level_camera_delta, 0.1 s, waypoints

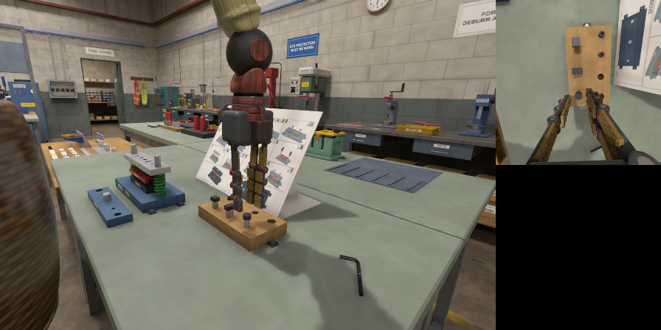R 2 203 478, 0 100 1, 76 -1 65, 33. Base. Camera 1178, 1 26 96, 100 -2 0

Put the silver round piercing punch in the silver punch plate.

R500518499500500500500 B500500500
